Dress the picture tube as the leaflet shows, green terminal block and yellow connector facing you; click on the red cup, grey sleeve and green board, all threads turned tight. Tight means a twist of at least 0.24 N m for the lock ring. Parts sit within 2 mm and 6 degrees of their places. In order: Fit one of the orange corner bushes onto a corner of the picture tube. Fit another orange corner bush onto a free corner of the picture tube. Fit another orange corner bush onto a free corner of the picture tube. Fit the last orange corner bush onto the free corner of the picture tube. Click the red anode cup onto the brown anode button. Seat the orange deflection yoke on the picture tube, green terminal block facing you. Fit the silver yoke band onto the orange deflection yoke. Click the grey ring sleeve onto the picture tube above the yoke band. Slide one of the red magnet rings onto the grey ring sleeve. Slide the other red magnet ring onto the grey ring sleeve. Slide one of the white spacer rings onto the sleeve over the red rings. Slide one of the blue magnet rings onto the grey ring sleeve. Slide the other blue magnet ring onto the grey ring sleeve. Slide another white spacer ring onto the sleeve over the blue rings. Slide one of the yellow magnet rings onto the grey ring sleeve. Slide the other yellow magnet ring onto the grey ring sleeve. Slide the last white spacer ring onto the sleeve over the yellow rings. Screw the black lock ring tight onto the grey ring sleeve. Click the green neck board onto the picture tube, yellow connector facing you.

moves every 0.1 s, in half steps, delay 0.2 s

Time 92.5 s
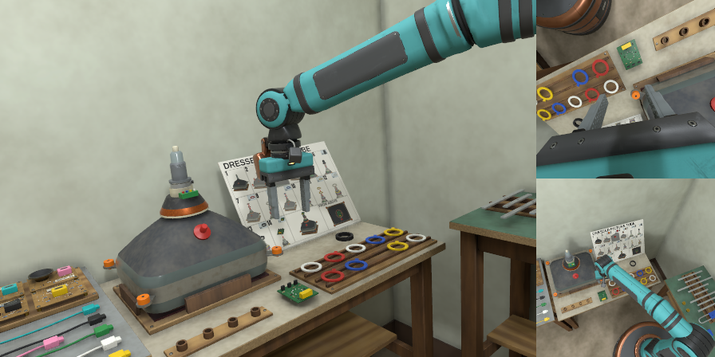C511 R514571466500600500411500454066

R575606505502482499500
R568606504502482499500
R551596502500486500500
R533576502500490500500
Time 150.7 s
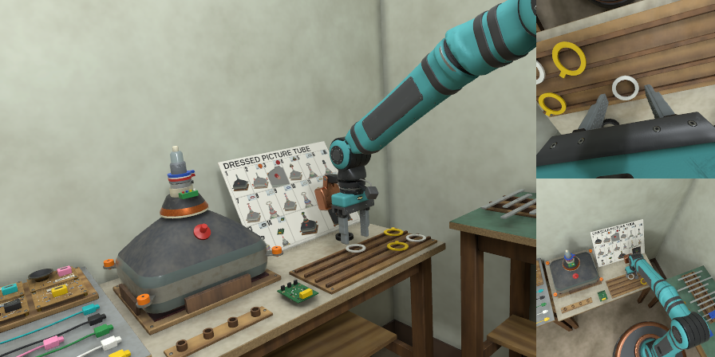C511 R550599505500600500419500441065

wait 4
R499498498
hold
R497498499
hold
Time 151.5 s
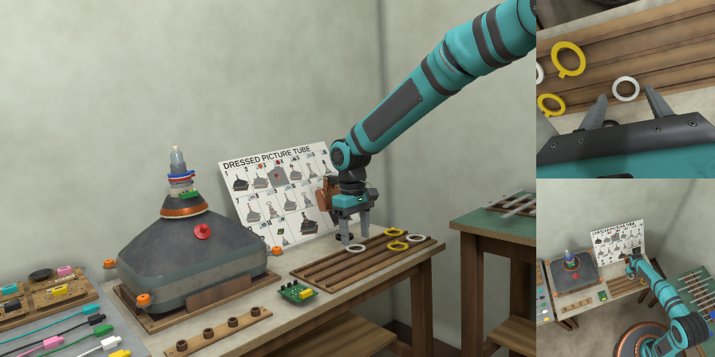C511 R550599505500600500419500441065

hold
hold
R502508499
R502518499
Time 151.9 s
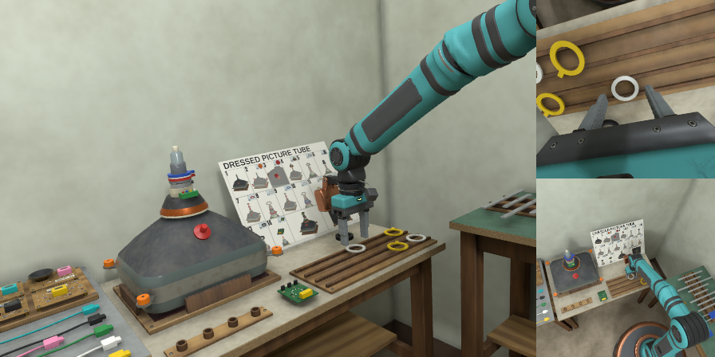C511 R550599505500600500419500441065

R502528499
R502528499
R501520497
R501508497
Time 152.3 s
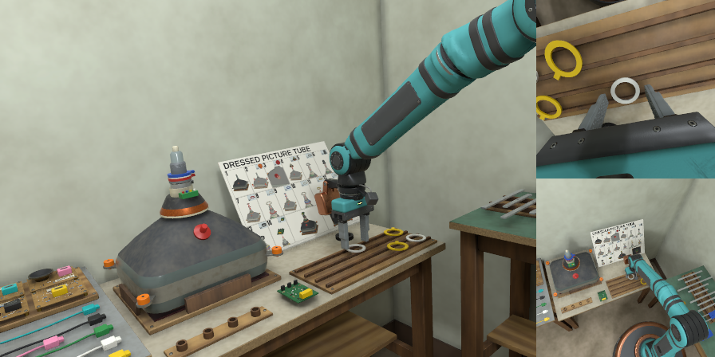C511 R550603505500600500419500441065

hold
R500496500500500500477
hold
hold
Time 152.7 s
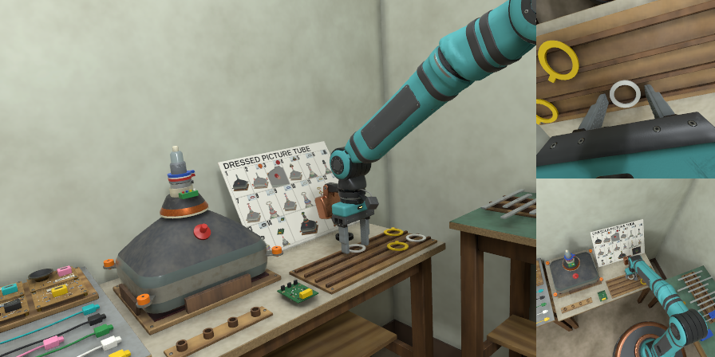C511 R550605505500600500419500441057

hold
R501496497
R501486497
R498468496502502499500
R486440496502506499500
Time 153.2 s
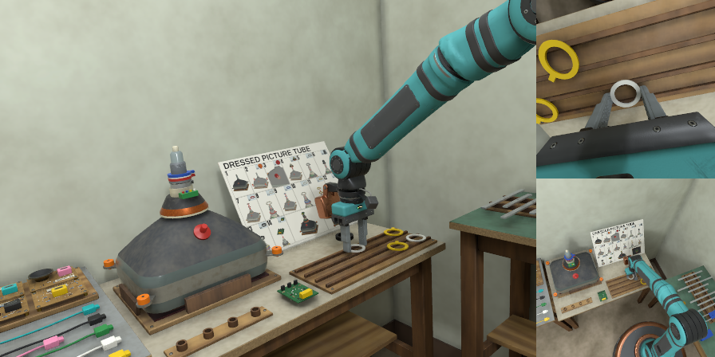C511 R550604505500600500419500441050

R468414492500512500500
R445398487500516500500
R427394483500518500500
R416396480500520500500
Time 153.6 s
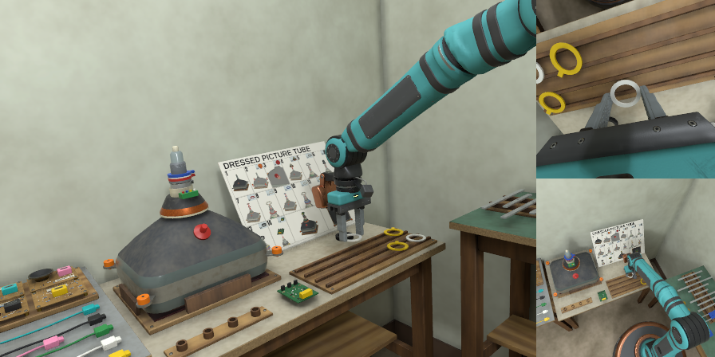C511 R544590504500600500415500447050

R408398477500520500500
R405400476498520501500
R405402476499520503500
R405402476499520503500
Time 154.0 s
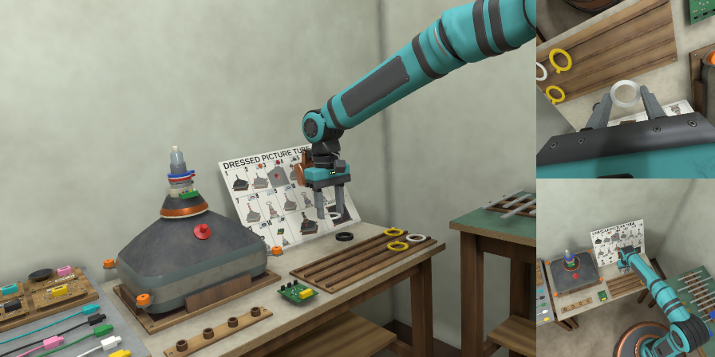C511 R530575501501600500410501456050

R405402476501520502500
R405402476500520500500
R405402476500520500500
R405402476498520501500
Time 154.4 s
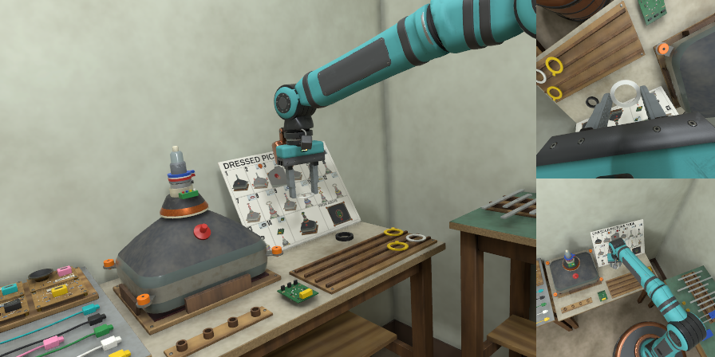C511 R512557496500600501405501468050

R405402476498520501500
R405402476498520501500
R405404476500520500500
R402406476500520500500
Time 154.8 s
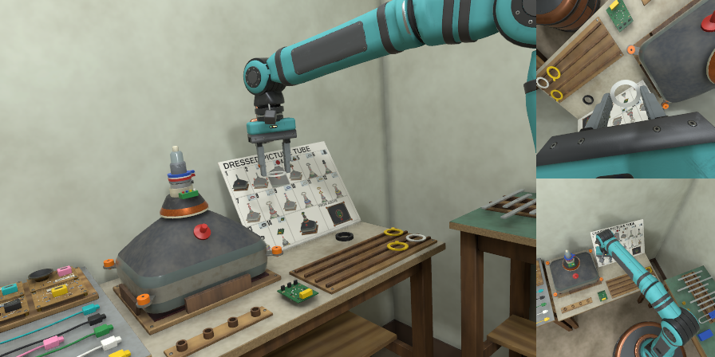C511 R496540492500600500402500480050

R400410475500520500500
R395416475498520501500
R393422474498520501500
R385434474498520501500
